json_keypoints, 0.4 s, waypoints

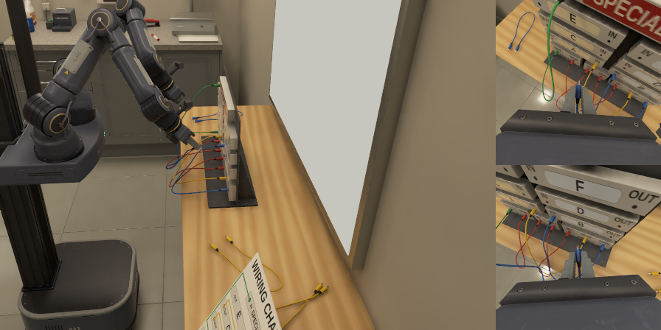R 529 -196 210, 57 29 -77, 46 -89 1, 10. L 499 28 258, 51 26 -82, 45 -89 -1, 11. Base. Camera 483 -1570 950, 15 85 -51, 99 -15 4
{"right": {"points": [460.7, -230.2, 302.1, 522.2, -182.2, 209.6, 536.1, -209.1, 209.9]}, "left": {"points": [438.0, -3.8, 356.3, 506.1, 13.8, 258.0, 492.4, 41.3, 258.1]}, "base": [0.0, 0.0, 0.000]}

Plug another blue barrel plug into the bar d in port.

{"right": {"points": [479.2, -247.9, 258.3, 548.2, -235.7, 160.4, 549.0, -255.6, 160.5]}, "left": {"points": [477.1, -45.5, 318.1, 546.4, -52.9, 219.8, 545.6, -32.6, 219.9]}, "base": [0.0, 0.2, 0.000]}
